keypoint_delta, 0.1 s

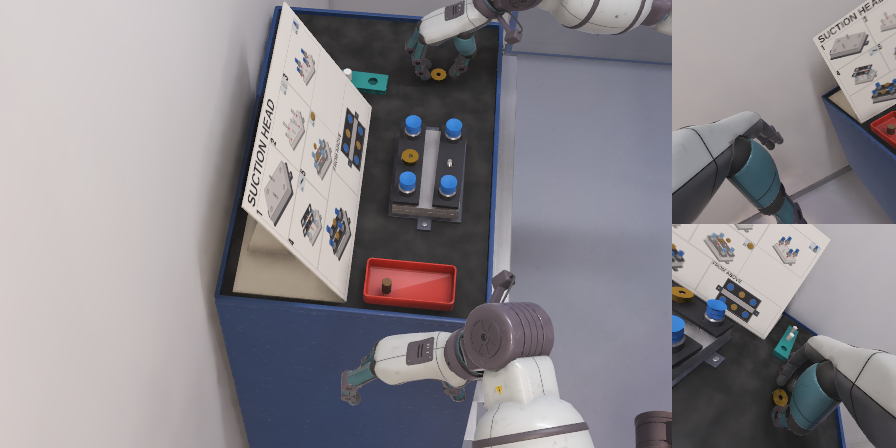R 172 1495 1325, -2 100 1, -99 -2 12, 33, tips 21 31 153, 34 84 155, 9 85 154. L 75 1348 602, 0 100 0, 100 0 -8, 119, tips 22 14 152, 30 -130 154, 6 -130 154. Base. Camera 2489, -1 84 55, 100 2 0

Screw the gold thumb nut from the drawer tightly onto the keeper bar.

R500510501493500501508500499t500505500i500493499m500495500 L500500500 B500500500
